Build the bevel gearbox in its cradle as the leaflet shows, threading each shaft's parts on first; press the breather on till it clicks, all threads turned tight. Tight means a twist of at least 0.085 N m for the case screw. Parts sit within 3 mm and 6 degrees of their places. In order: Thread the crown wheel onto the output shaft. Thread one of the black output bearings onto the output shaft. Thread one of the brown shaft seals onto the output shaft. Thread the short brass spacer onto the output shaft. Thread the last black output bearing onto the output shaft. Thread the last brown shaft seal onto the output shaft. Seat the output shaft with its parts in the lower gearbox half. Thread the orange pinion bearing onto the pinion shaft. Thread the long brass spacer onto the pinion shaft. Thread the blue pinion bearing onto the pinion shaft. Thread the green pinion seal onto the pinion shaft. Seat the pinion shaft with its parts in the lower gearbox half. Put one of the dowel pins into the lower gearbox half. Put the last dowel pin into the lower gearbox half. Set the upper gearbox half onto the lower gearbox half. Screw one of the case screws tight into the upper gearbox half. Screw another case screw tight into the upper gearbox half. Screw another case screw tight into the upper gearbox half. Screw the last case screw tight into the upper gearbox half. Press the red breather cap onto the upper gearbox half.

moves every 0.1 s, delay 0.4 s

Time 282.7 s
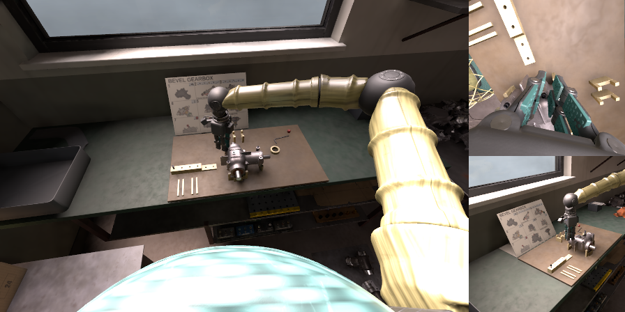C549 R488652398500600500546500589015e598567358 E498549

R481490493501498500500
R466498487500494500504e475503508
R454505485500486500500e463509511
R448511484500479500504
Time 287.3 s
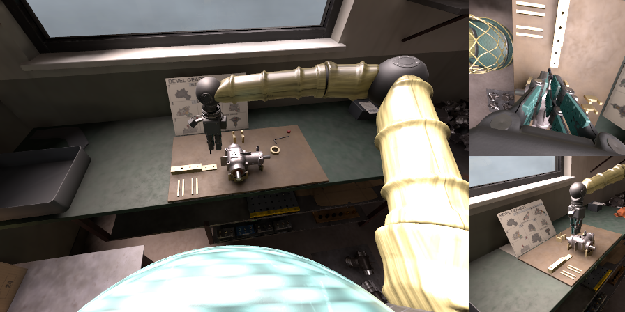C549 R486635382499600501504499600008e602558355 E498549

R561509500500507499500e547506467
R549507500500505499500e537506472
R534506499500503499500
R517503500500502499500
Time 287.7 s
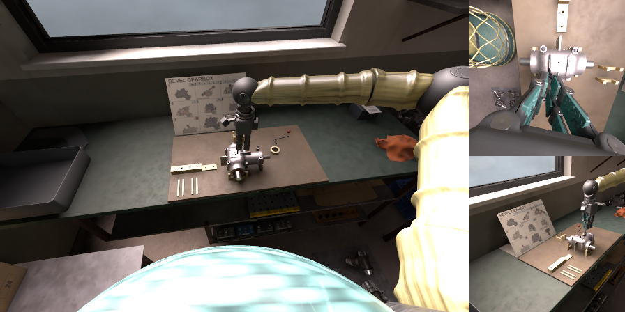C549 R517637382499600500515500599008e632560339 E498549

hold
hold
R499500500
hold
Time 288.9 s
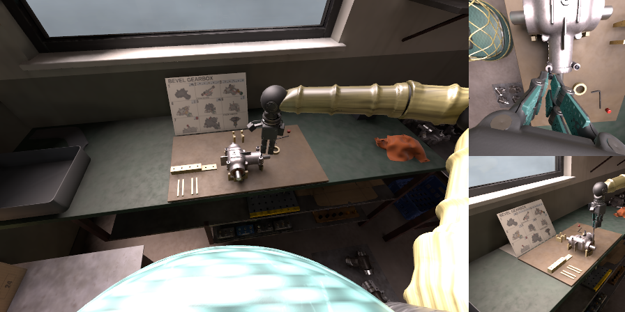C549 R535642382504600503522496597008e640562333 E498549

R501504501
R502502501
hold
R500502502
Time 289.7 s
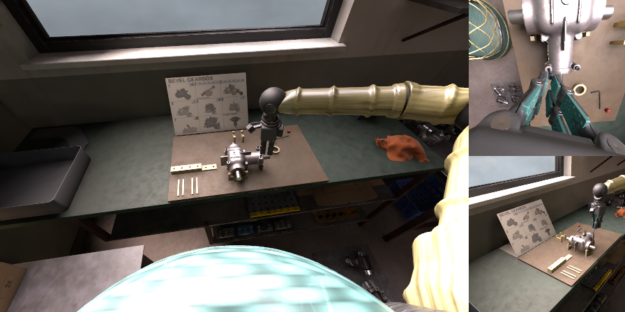C549 R535643382504600504522495597009e640562333 E498549

R498502498
R499502498
R501502498
hold
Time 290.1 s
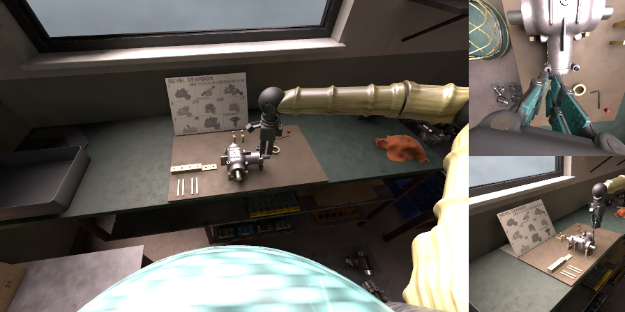C549 R534643383505600504522495597009e639561334 E498549

R502501499
R502501500
R502501501
R501501502
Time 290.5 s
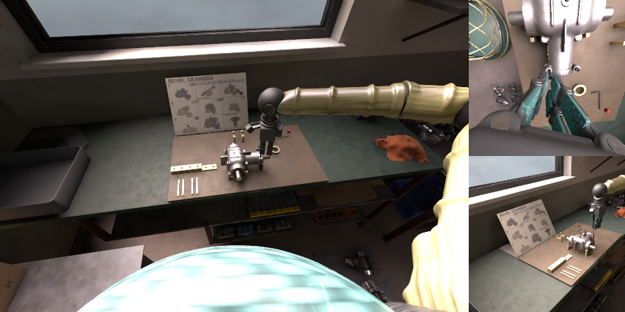C549 R534643382505600504522495597008e640561333 E498549

R500501503
hold
R499503501
R498503499
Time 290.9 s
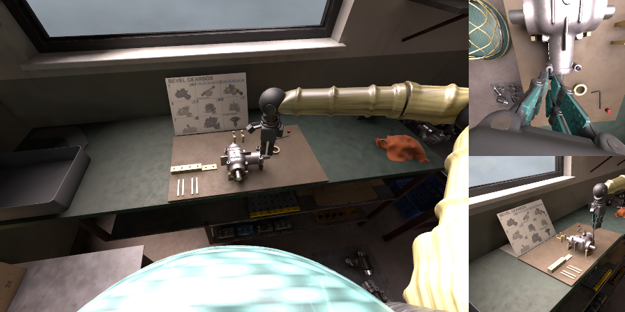C549 R535643382505600504522495597008e640561333 E498549

hold
hold
hold
R502503500
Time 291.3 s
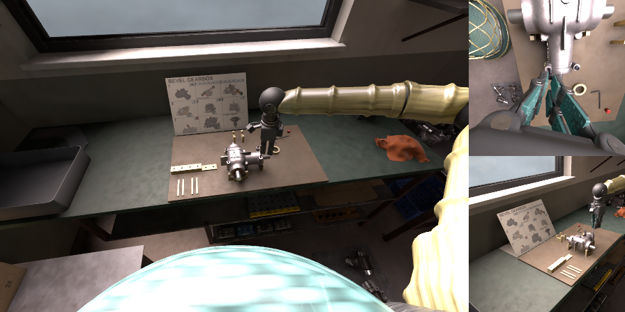C549 R535643383505600504522495597008e640561333 E498549

R503502501
R502502502
R500502503
R497502502
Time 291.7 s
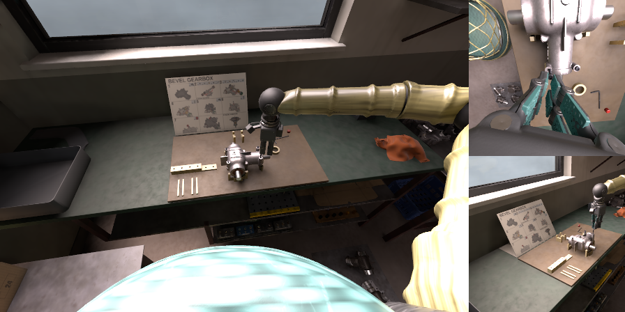C549 R535643382505600504522495597008e640561333 E498549

R496502501
R496502499
R497502498
R498501496
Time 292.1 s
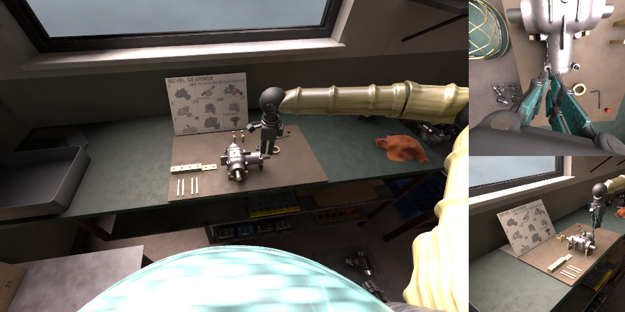C549 R535643383505600504522495597009e640561333 E498549

R499501496
R501501497
R503501497
R504501499
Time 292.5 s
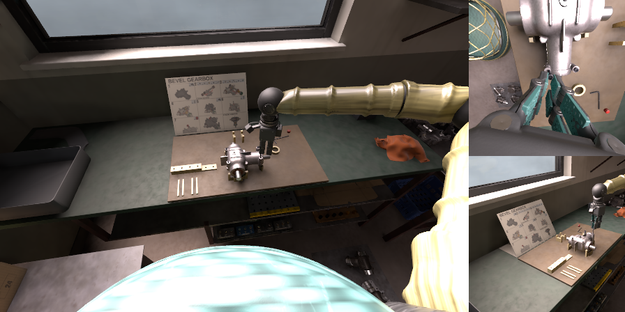C549 R534643383505600504522495597008e639561334 E498549

R503500501e503503498
R502500502e502504499
R501500503
R500500504
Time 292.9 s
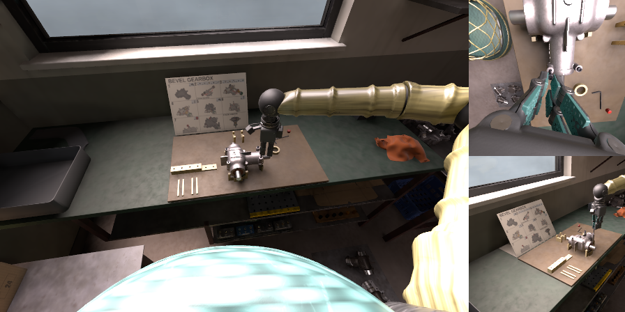C549 R535643381505600504522495597008e640561333 E498549

R499500504
R498501501
R497502498
hold
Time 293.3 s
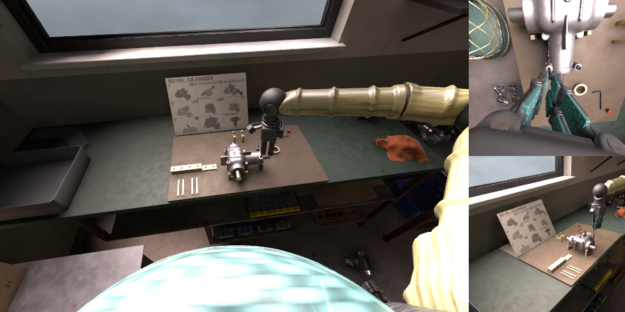C549 R535643382505600504522495597008e640562333 E498549

hold
hold
hold
R500506499
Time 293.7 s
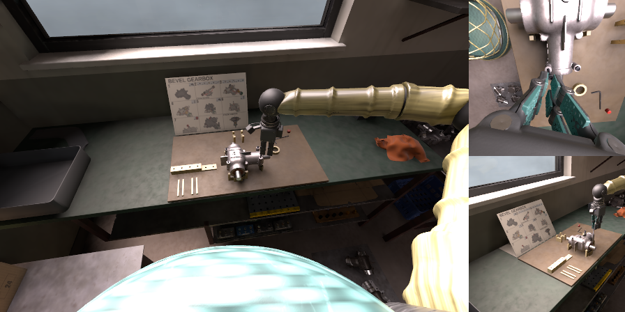C549 R535644382505600504522495597008e640562333 E498549

R500513499
R501517499
R501516500
R500511500
R500506499500500500510
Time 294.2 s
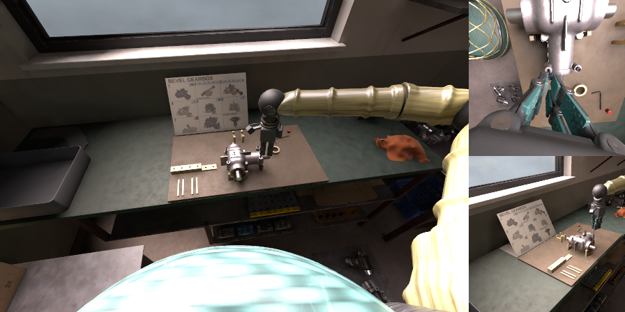C549 R535645382505600504522495597008e640563334 E498549

R500503499498500503504
R499501501497500505500
R494501500498495503500
R490501497499493501500
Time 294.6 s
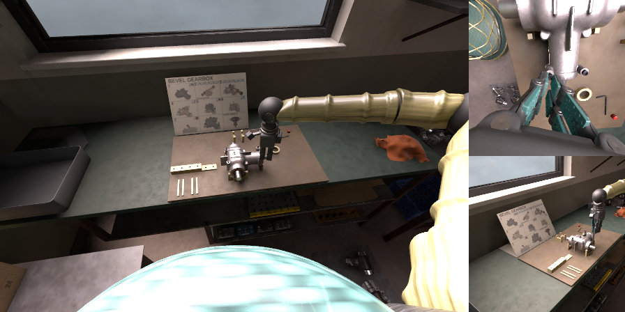C549 R535652382505600504522495597008e639565334 E498549

R499500495500504500500
R509500493500514500500e511504491
R512500499500503500500
R507500509500488500500
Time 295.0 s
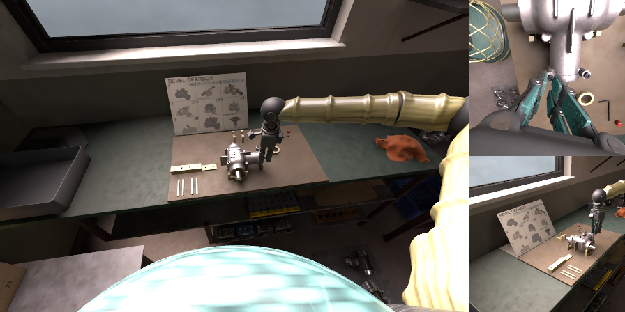C549 R534653382500600501519499598013e640567334 E498549

R493500510499497500500
R482501505499512500500
R484500498500503500500
R494500493501489500500
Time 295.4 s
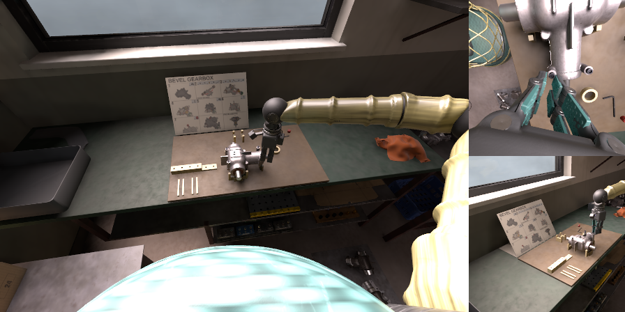C549 R536652381500600501525499597013e642567332 E498549

R507500490501498500500
R515500491500512500500e515504488
R514500499499502500500
R506500508499488500500
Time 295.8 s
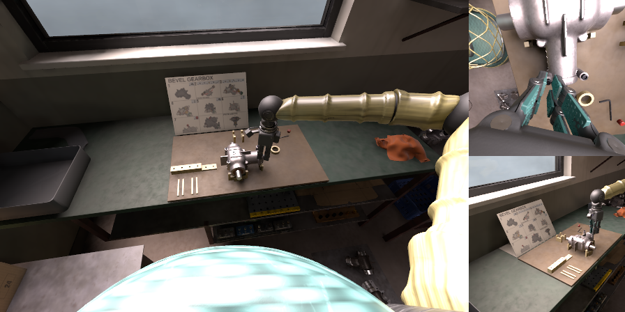C549 R532652383500600500525500597013e639567335 E498549

R493500510499498500500
R483500505500512500500
R484500499500503499500
R493500493500489500500
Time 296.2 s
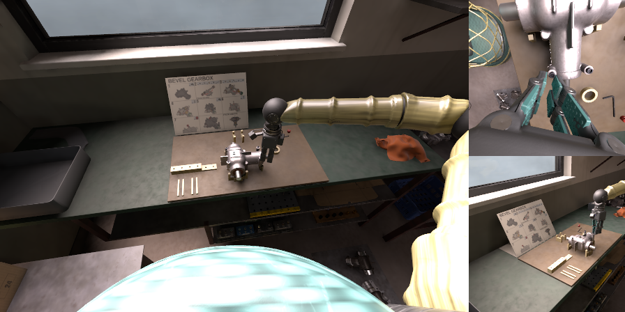C549 R536652381500600501525499597013e642568332 E498549

R507500490501498500500
R516501490500512500500
R514500499499502500500e511504491
R506500508499488500500
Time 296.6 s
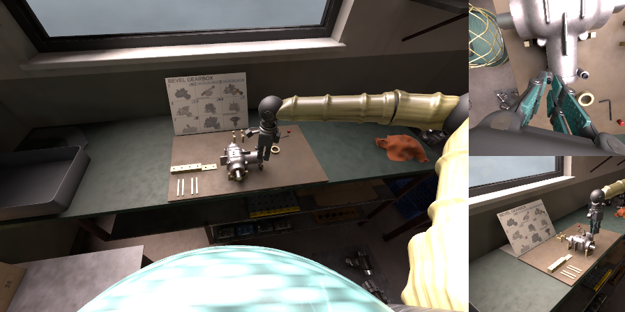C549 R532652383501600500525500597013e638567335 E498549

R493501510500498500500
R484500506500514500500
R488501500500509500500
R498502496501496500500
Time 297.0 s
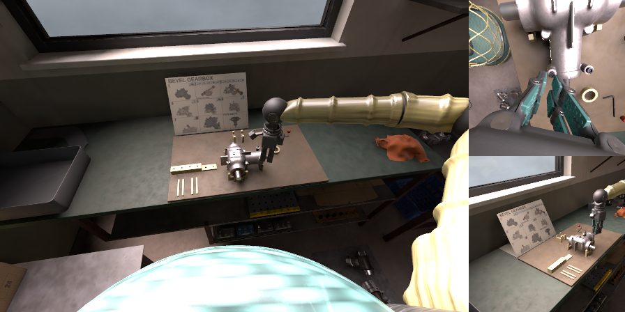C549 R536652382500600501525499597013e642567332 E498549

R503502495501494500500
R503503497
R501504498499500500500
hold
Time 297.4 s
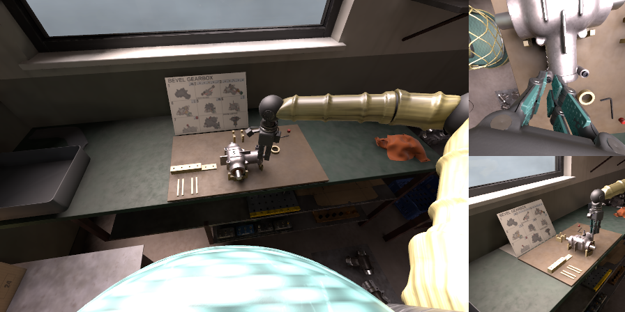C549 R533652384500600500528500596013e639567334 E498549

hold
R496502499499495499500
R493500498499492499500
R500500495499503500500
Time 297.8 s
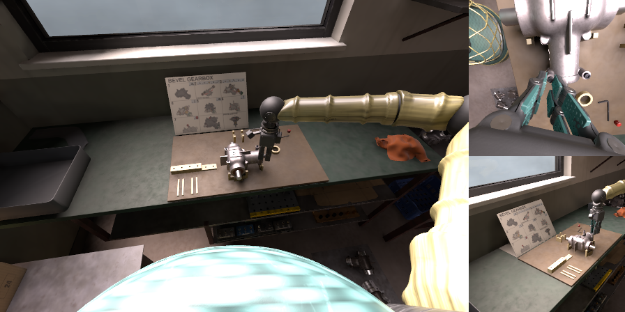C549 R534652383500600502523498597013e640567334 E498549

R511500493499514500500
R514500500499503500500e510503492
R507500510499488500500e501504500
R492501511500498500500
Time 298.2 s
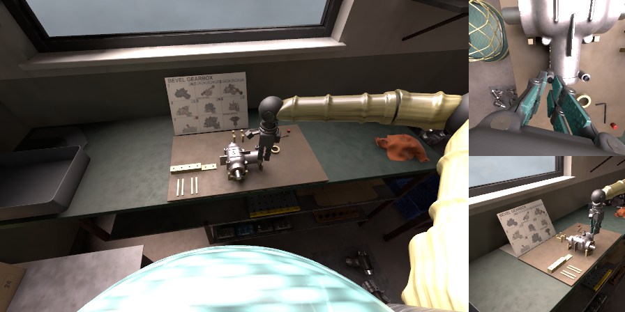C549 R532652383500600502518498598014e639566334 E498549

R482500507501513499500
R484500498500503499500
R492500493500488500500
R507500491501498501500
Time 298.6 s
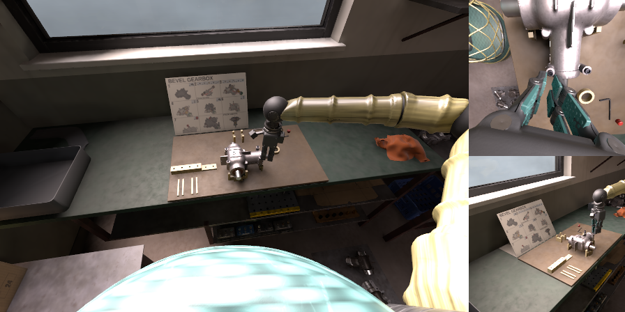C549 R536653383500600500518500598014e641568333 E498549

R516500491500512501500
R515500501499502500500
R506500510500488500500e501503499
R492500511500498500500
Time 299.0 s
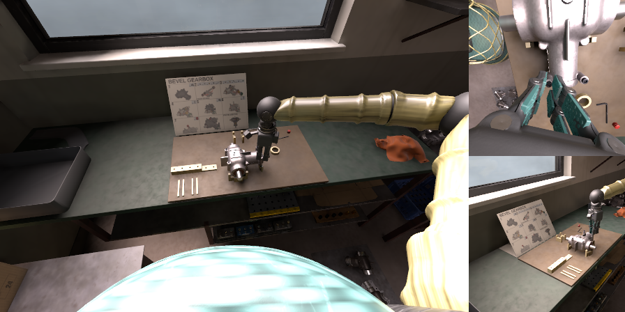C549 R532653383501600500519499598013e638568335 E498549

R484500507500513499500
R485500499500503499500
R493500493501489500500
R506500490501499500500
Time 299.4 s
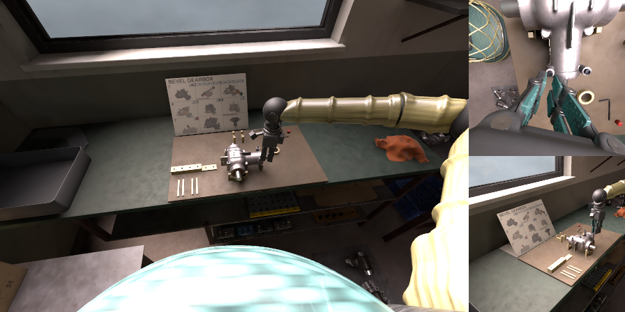C549 R536653383500600501518499598014e641568333 E498549

R515500491500512500500
R514500501500502500500
R506500511500488500500e503503498
R492500511499498500500
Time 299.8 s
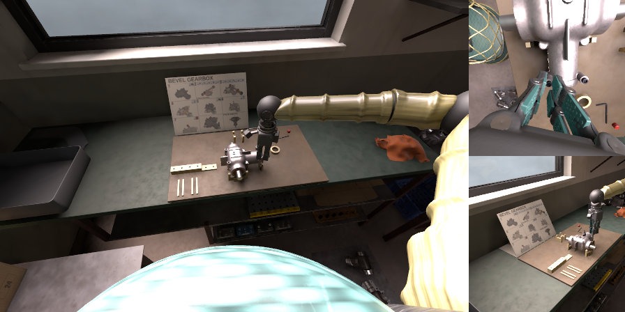C549 R532652383501600501519499598013e638567335 E498549

R483500507500513500500
R485500499501503500500
R493500493501489500500
R506500490500498500500
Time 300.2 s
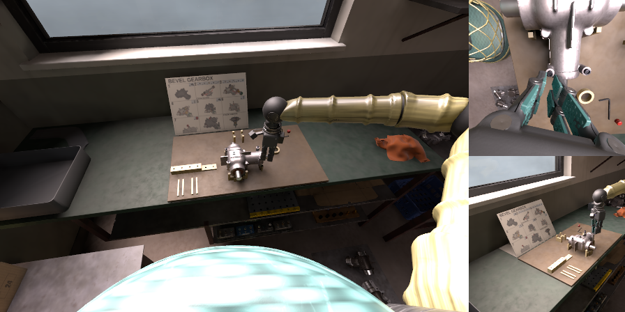C549 R536652383500600501518499598014e641567333 E498549

R515500491500512500500
R514500501500503500500
R506500511500488500500e502503499
R492500511500498500500
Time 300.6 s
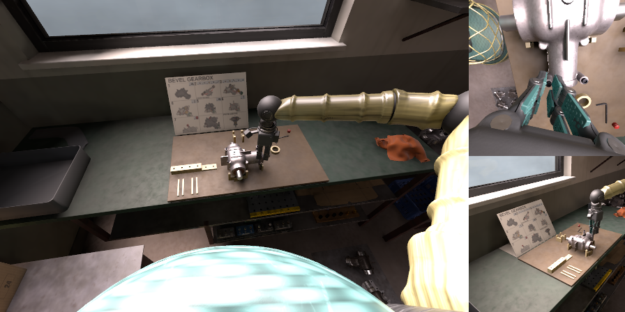C549 R532652383501600501519499598013e638566335 E498549

R483500507500513500500
R484500499500503500500
R493500494501488500500
R506500490501498500500
